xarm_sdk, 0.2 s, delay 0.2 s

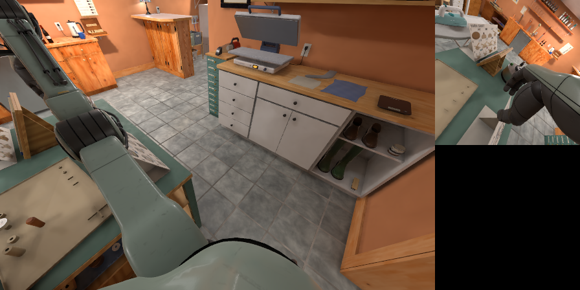R 354 769 378, 1 2 -100, 22 98 2, 50, tips 19 22 148, 30 91 150, 8 91 150, -13 48 79. Base. Head 21 45. Camera 103 31 637, 66 25 -71, 36 -93 0
arm.set_servo_cartesian([354.3, 768.8, 377.9, 178.6, 0.1, 167.4])
arm.set_gripper_position(371)
arm.move_thumb(19.0, 21.5, 148.4)
arm.move_index(30.4, 90.8, 149.8)
arm.move_middle(8.1, 90.9, 149.6)
arm.move_ring(-13.3, 48.4, 79.3)
base.move(0.0, 0.0, 0.0)
head.move(21.1, 45.1)

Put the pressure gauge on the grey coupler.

arm.set_servo_cartesian([358.9, 766.8, 377.4, 178.5, -0.1, 167.3])
arm.set_gripper_position(373)
arm.move_thumb(19.1, 21.3, 148.4)
arm.move_ring(-13.3, 48.5, 78.8)
base.move(-38.2, -1.2, 3.7)
